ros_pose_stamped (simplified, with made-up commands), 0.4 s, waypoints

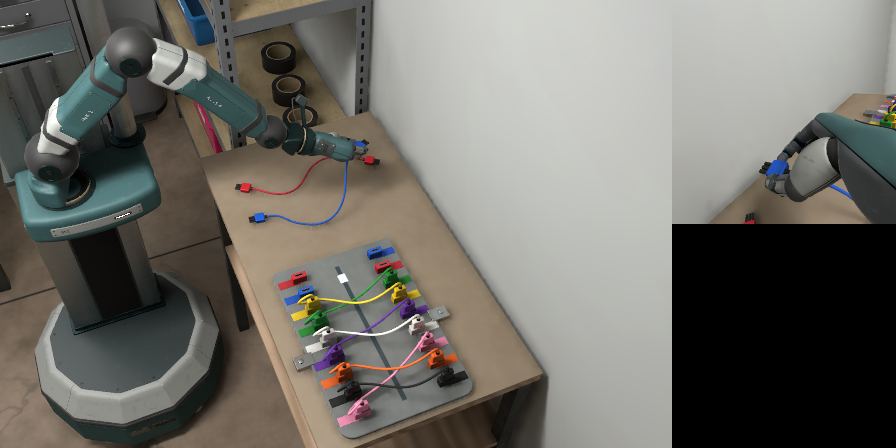R 202 678 151, -38 73 -57, 89 46 0, 10, tips 16 29 124, 15 64 125, 7 45 63. Base. Camera 1416 119 1434, -60 25 -76, 38 92 0
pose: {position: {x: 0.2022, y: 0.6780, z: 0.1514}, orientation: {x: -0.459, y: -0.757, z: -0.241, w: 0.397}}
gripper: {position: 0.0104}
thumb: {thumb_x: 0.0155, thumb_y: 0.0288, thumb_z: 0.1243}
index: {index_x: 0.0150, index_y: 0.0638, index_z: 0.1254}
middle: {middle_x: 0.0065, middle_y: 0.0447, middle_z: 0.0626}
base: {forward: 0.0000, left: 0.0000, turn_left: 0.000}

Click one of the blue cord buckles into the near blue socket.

pose: {position: {x: 0.2036, y: 0.6230, z: 0.2380}, orientation: {x: -0.469, y: -0.761, z: -0.236, w: 0.382}}
gripper: {position: 0.0000}
thumb: {thumb_x: 0.0195, thumb_y: 0.0629, thumb_z: 0.1103}
index: {index_x: 0.0210, index_y: 0.0317, index_z: 0.1103}
middle: {middle_x: 0.0065, middle_y: 0.0447, middle_z: 0.0625}
